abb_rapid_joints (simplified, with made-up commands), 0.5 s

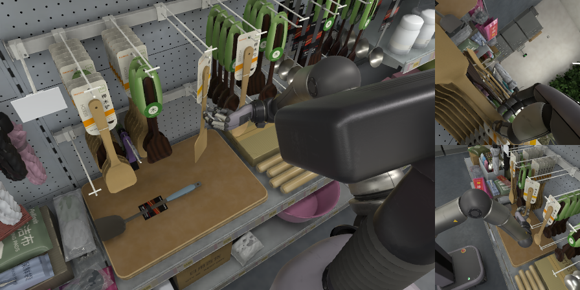R joints 123 11 -13 91 -82 92 -58, 581 -116 405, 86 52 0, -52 86 0, 11, tips 13 28 104, 20 51 105, 5 51 105, -8 34 55. Torso joints 723. Camera 36 216 1014, 54 -36 -76, -53 -85 2
MoveAbsJ [122.8,10.7,-13.4,90.8,-82.1,91.8,-58.2], v10, fine, tool0;
g_MoveTo 10.6;
Set_thumb [12.8,28.0,104.1];
Set_index [19.6,51.0,105.0];
Set_middle [4.9,51.3,105.3];
Set_ring [-8.4,34.0,55.2];
Set_torso [722.9];

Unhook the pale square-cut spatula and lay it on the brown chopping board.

MoveAbsJ [123.1,11.1,-14.0,91.4,-83.0,92.7,-58.5], v10, fine, tool0;
g_MoveTo 12.2;
Set_thumb [12.8,26.5,104.2];
Set_index [19.6,51.8,105.0];
Set_middle [4.9,51.9,105.1];
Set_ring [-8.3,34.0,55.4];
